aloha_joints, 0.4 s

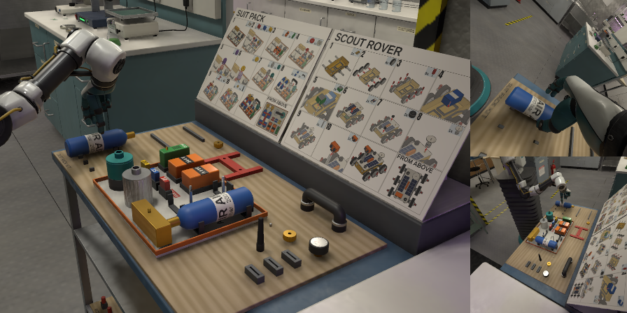R joints 15 15 103 50 -98 -55, 449 -208 65, 0 0 -100, 36 93 0, 62, tips 15 8 125, 24 86 126, 7 85 125, -10 40 66, -21 39 60. Torso joints 445. Base. Camera -328 -1236 535, 73 54 -42, 59 -81 0
[0.269, 0.265, 1.790, 0.874, -1.714, -0.952, 0.65, 0.015, 0.008, 0.125, 0.024, 0.086, 0.126, 0.007, 0.085, 0.125, -0.010, 0.040, 0.066, -0.021, 0.039, 0.060, 0.445, 0.000, 0.000, 0.000]

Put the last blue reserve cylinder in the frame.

[0.247, 0.246, 1.701, 0.844, -1.640, -1.034, 0.65, 0.015, 0.008, 0.125, 0.024, 0.086, 0.126, 0.007, 0.086, 0.125, -0.010, 0.040, 0.066, -0.021, 0.039, 0.060, 0.445, 0.000, 0.000, 0.000]
